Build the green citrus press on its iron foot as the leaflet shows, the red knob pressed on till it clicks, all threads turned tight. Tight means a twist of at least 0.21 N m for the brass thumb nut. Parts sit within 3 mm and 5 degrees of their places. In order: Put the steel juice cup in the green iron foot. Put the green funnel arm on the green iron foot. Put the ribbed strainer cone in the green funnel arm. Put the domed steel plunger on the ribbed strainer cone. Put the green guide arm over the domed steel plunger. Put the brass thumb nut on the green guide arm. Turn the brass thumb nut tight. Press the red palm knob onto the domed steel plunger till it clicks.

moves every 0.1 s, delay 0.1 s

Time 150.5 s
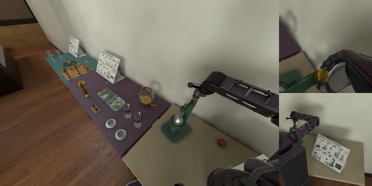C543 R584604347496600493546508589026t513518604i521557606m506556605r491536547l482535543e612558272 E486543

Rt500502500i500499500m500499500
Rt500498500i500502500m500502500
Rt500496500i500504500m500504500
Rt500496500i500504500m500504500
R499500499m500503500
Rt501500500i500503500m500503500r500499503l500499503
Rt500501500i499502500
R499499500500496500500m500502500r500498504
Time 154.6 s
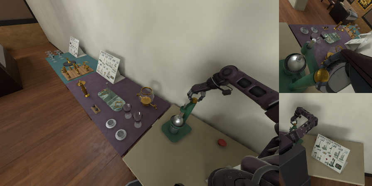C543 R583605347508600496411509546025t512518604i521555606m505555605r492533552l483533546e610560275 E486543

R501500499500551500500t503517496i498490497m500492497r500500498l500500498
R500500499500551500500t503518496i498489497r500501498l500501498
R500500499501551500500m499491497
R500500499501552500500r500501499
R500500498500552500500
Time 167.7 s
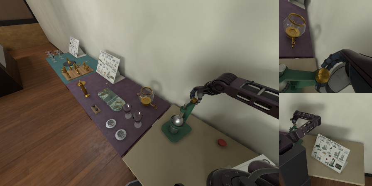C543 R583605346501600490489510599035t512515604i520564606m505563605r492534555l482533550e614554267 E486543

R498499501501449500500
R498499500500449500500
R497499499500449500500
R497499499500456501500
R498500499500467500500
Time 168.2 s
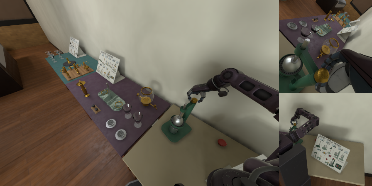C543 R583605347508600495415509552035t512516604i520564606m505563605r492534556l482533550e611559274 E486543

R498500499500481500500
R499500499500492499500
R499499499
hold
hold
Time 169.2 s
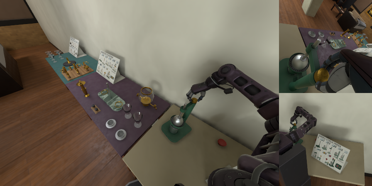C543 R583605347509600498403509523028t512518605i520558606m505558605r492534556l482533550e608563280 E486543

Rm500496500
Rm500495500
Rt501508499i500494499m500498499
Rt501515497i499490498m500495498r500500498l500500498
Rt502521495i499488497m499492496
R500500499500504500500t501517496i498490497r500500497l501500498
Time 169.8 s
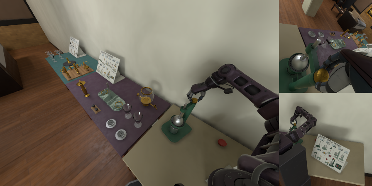C543 R583605347509600498403509523026t513518605i520556606m505556605r492534555l482533549e608563280 E486543

R500500500500513500500t501513497i499493498m500494498l501500498
R500500500500525500500t501514497i498492498m500494498r500500498
R501500500500538500500t501516496i498491497m500493497r500500498l500500498
R501500500500547499500t502517496i498490497m500492497r500500498l500500498
R501500499501551499500t502518495r500500498
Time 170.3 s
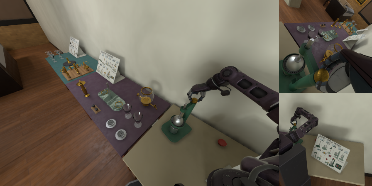C543 R583605347507600495415509552025t512518604i520556606m505555605r492534552l483533546e611560274 E486543

R501500499501552500500r500500498l500500498
R500500499500551501500r500500498l500501498
R500500499500551500500
R500500498500551500500
R500499498501548499500i498489497r499501499l500501499
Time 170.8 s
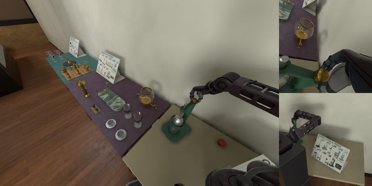C543 R583605347501600491488509599025t512519604i520556606m506556605r492534549l482534543e614553267 E486543

R500499499501539499500
R499499499500527500500
R499499499500514500500t502515496i499490497r500501499
Rt502513497i499491497m499493497
Rt502512498i499492498r500501499
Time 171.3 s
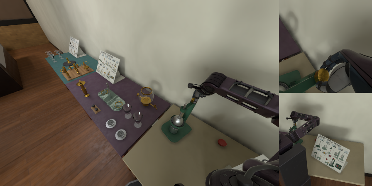C543 R583605347496600493545509589025t512519604i520556606m506556605r491535547l482535543e612558271 E486543

Rr500501500
Rt502511498i499494498m500495498r500501500
Rt501505499i499497499m500498499
Rt500499500i500501500m500501500r500499500
Rt500497500i500503500m500503500r500499500
Rt500495500i500504500m500504500
Rm500504500
R499500499t500499500i500505500m500504500r500500501l500500501
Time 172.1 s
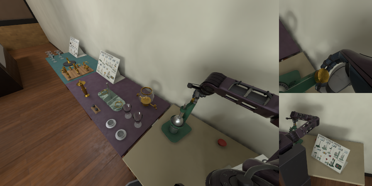C543 R583605347496600493546509589033t512515604i521560606m505560605r492535547l482535542e612558272 E486543

Rt501501500i500503500r500500503l500499504
Rr500499503l500499503
R499499500500492500500t501501500i499500500r500499506l501498503
R499499500500481500500r500499504l501499504
R499500499500468500500r500500504
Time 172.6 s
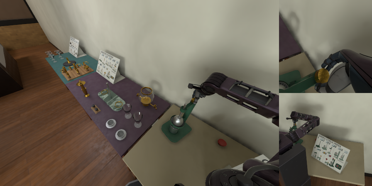C543 R583605347496600492539509592036t512515604i520563606m505563605r492534552l482533546e612558271 E486543

R498500499500457500500r500500502
R498499500500451500500l500500501
R498499501500449500500r500500501l500500501
R498499501500448500500
R497499501501448501500
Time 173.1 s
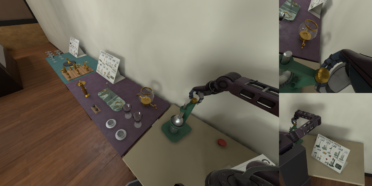C543 R583605347504600491462510592036t513515604i520563606m505563605r492534555l482533550e614553267 E486543

R497499500501449501500
R497499499500450500500
R497499499500456500500
R498500499500466500500e489511521
R499500499500480499500
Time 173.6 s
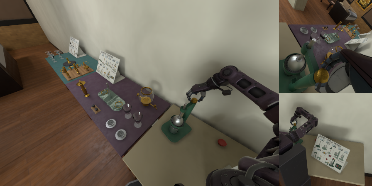C543 R583605347507600497406508534036t513515604i520563606m505563605r492534556l482533550e610562276 E486543

R499499499
hold
hold
hold
Rt500505500i500494500m500495500
hold
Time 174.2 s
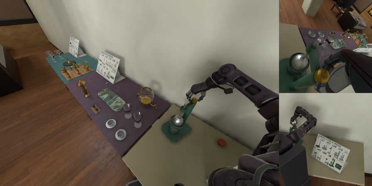C543 R583605347509600498403509523036t513515604i520563606m505563605r492534556l482533550e608563280 E486543

Rt500505500i500494500m500495500
Rt500499500i500494500m500495500
Ri500499500m500495500
Rm500495500
Rt501507499i500495499m500499499
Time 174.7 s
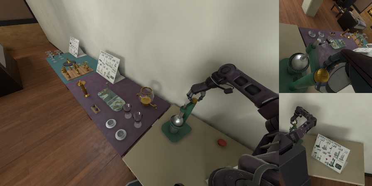C543 R583605347509600498403509523028t512516605i520557606m505556605r492534556l482533550e608563280 E486543

Rt501514497i499492498m500497498r500500498l500500498
R499500499500504500500
R499500499500513500500t501514497i499492498m500495498r500500497l501500498
R499499499500525500500l501500498
R500499500500538500500r500500498
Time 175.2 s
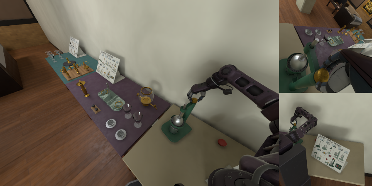C543 R583605347508600497407509535025t512518604i520556606m505555605r492534553l483533548e609562278 E486543

R500500500501546500500t503515497r500500498l500500498
R500500499501550500500t503516497i498491498m500494498r500500498l500500498
R500499499500551500500t503518496i498490497m500493497r500500498
R500500500500551500500t504518496i498489497m500492497r500500498l500500498
R500500500500551500500r500500498l500501498
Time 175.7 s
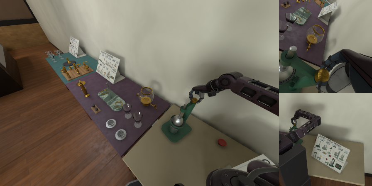C543 R583605347503600491463509592025t511519604i520556606m505556605r492534550l482533545e613554267 E486543

R500500499500551500500
R500500499500548500500
R500499499501539499500r500501499l500501499
R499499499500527499500
R499499499500514499500
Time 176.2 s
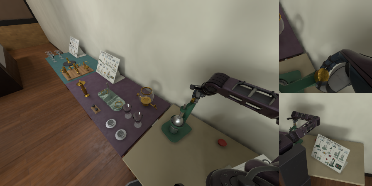C543 R583605347496600493539508592025t512519604i521555606m506556605r492534548l482534543e613556270 E486543

hold
Rt504518495r499501499
hold
Rt504515496i498491497m499493497
Rt501506499i499496499m500497499
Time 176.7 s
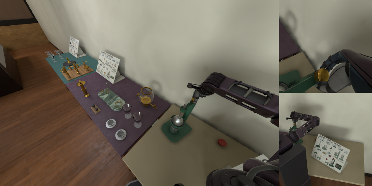C543 R583605347496600493546508589025t512519604i521555606m506556605r491535547l482535543e612558272 E486543

Rt500499500i500501500m500501500r501499501
Rt499497500i500503500m501503500
Rt500496500i500504500m500505500
Rt500495500i500508499m500506500r500500503l500499501
Rt500499500i500506499r499499503l500499504
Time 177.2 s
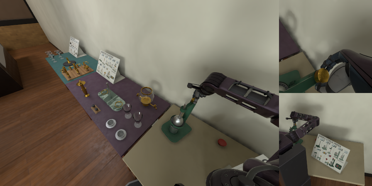C543 R583605347496600493546508589032t512515604i520560606m506560605r492534548l482535543e612558272 E486543

Ri500503500
Rt500502500r500500504
R499500500500492500500l501499503
R498500500500481500500i499499500
R498500499499468500500r500500502
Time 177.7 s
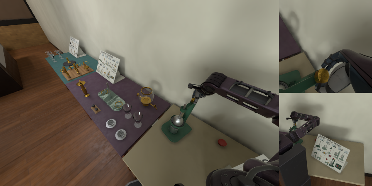C543 R583605347497600492539508592036t512515604i520564606m506563605r492534553l482533548e612557271 E486543

R498500499499457500500l500500501
R498499500500450501500l500500501
R498499500501449501500l500500501
R498499501501449501500
R498499501501449500500
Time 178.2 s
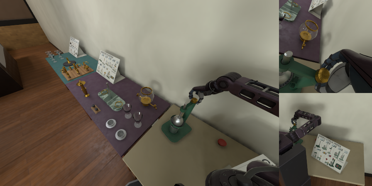C543 R583605347503600491462509592036t512515605i519563606m506563605r492534555l482533550e614553267 E486543

R498499500500448500500
R498499499500449500500e490517526
R497499499500456500500
R497499499501467500500
R498500499500481500500
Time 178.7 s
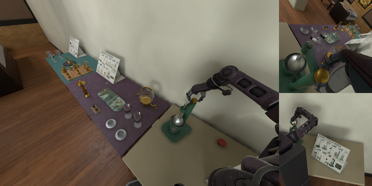C543 R583605347508600497406508534036t512515605i519563606m506563605r492534555l482533550e610560276 E486543

hold
R499500499500498499500
hold
hold
Rt500505500i500494500m500495500
hold
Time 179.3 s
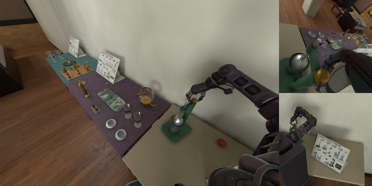C543 R583605347508600498403509522036t512515605i519563606m506563605r492534555l482533550e608562280 E486543

Rt500505500i500494500m500495500
R499499499t500499500i500494500m500495500
Ri500494500m500495500
Ri500499500m500495500
Rt501505499i500497499m500499500
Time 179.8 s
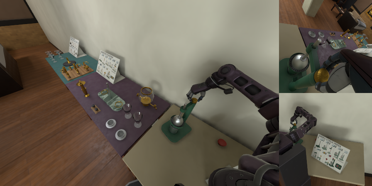C543 R583605347508600498403509522028t512516605i520556606m506556605r492534555l482533550e608562279 E486543

Rt501513498i500494498m500498499r500500499l500500499
Rt502516497i499492498m499496498r500500497l500500498
Rm499495498l501500498
R499499499500504500500i499491498m500494498l501500498
R499499500500513500500i499490497r500500498l501500498
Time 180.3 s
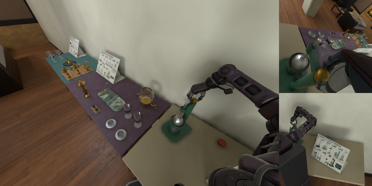C543 R583605347508600498403509522024t512519604i520556606m505555605r492534553l482533548e608562279 E486543

R499499500500525500500t502514497r500500498l500500498
R500500499500539500500
R501500499500547500500t502515497r500500498l500500498
R501499499500551500500t503517496i498490497m499493497r499500498
R500499499500551500500t504519495i498489497m499492497l500501498
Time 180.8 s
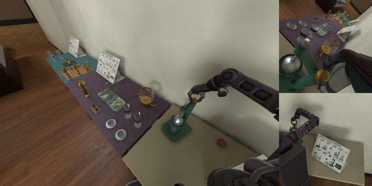C543 R583605347507600494426509567024t511519604i521555606m506555605r492534550l483533545e612557271 E486543

R500500499500552500500r500501498
R500500499501551500500t505519495r500501499
R499499499501551500500i497488496r500501499l500501499
R499499499500547500500
R499499499500539499500
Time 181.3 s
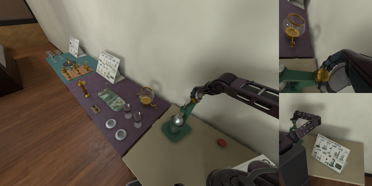C543 R583605347499600491507509599023t511519604i521555606m505555605r492534548l482534543e613554267 E486543

R499499499500527499500
R498499499500514499500r500501499l500501500
hold
hold
Rt503516496i499489497m500493497r500501500
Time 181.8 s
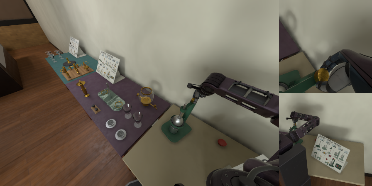C543 R583605347496600493546508588024t512519604i520555606m505555605r492535547l482535543e612558272 E486543

Rt501507499i500495499m500497499
Rt500499500i500501500m500501500r500499500
Rt500497500i499503500m500503500r500499500
Rt500495500i499505500m500505500
Rt501495500i499508500m500507500r500499503l500499501
Rt501498500i500505499l501498503
Rt501501500r500499506l501498505
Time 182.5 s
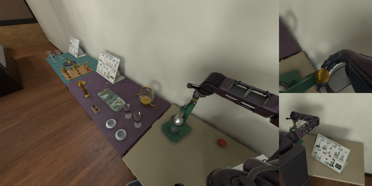C543 R583605347496600492546509588034t512514605i519561606m505560605r492535548l482535543e612558272 E486543

R500500499500499500500
R499500500500492500500r500499503l500500503
R499500500500482500500i500499500r500500502l500500502
R499499500500468500500
R498499499500456500500l500500501
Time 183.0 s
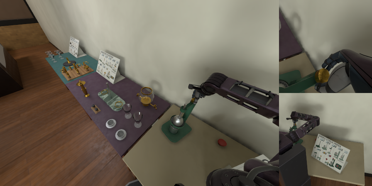C543 R583605347497600492535509593036t512515605i520564605m505564605r492533554l482533549e612557270 E486543

R498499499500451500500r500500501l500500501
R498500500500449501500
R498500501500449501500
R498499501501449500500
R497499500501449500500
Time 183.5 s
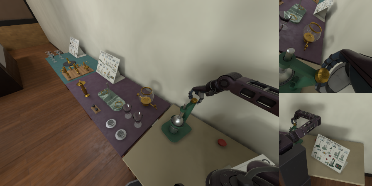C543 R583605347504600491454510588036t512515605i519563605m505564605r492534555l482533550e613554268 E486543

R497499499500449500500
R497500499500456500500e488516526
R498500499500467500500
R499499499500480500500
hold
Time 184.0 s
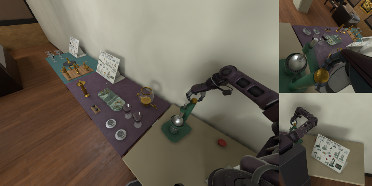C543 R583605347508600498405508529036t512515605i519563605m505564605r492534555l482533550e609562278 E486543

hold
hold
hold
Rt500505500i500496500m501495500
hold
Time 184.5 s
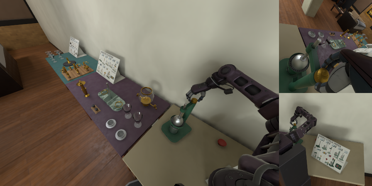C543 R583605347508600498403508523035t513515605i519563605m505564605r492534555l482533550e608563280 E486543

Rt500505500i500496500m500495500
Rt500500499i500496500m500494500
Rt500499500i500496500m500495500
Rt500503499i501500500m500499499
Rt501512498i500498499m500498498r500500499l500500499
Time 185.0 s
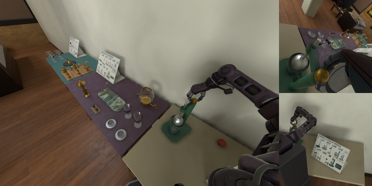C543 R583605347508600498403508523028t512517605i520557605m505556606r492534555l482533550e608563279 E486543

Rt502519496i499496499m500495498r500500497l500500498
R499499499500504500500t502520495i499492498m500493497l501500498
R498499499500513500500t501518495m499492497l501500498
R498500499500525499500i499491498m499491497r500500498l501500498
R499500500500538499500t503518495r500500498l500500498
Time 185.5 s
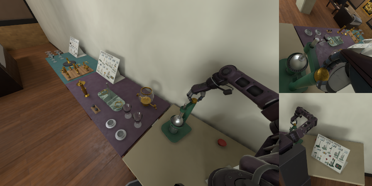C543 R583605347508600497407509535024t511521604i520557605m505556605r492533552l483533547e608562278 E486543

R499499500500547500500m500493498r500500498l500500498
R499500500500550500500
R499500500500551500500r500500498l500500498
R499500499501551500500
R499500499501551500500
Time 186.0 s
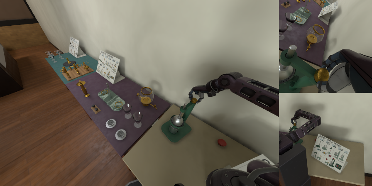C543 R583605347504600491463509592024t511521604i520557605m505556605r492533549l482533545e613554268 E486543

R499500499500551500500t505518495r499501499l500501499
R499500500500548500500
R499500500500539500500
R499499500500527500500
R499499500500514499500t506518495r500501499l500501499
